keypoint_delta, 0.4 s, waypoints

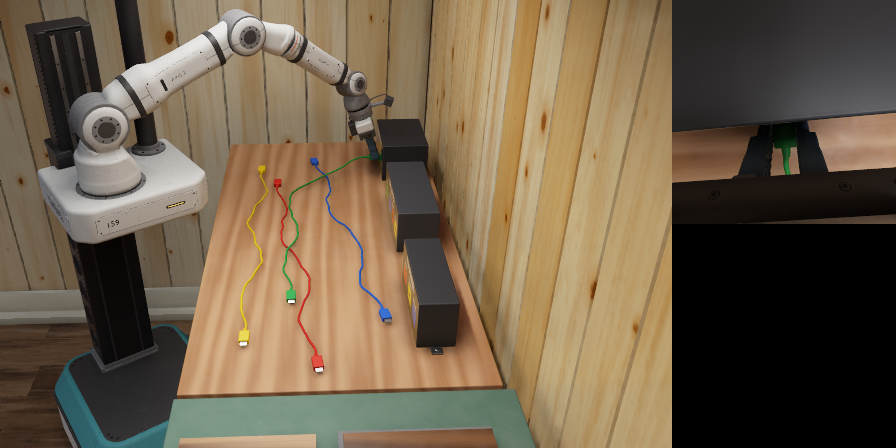R 109 878 1881, 31 95 0, 3 -1 -100, 20. Base. Camera 935, 0 51 86, 100 0 0

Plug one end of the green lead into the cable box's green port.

R498500499505498518506499488 B500500500
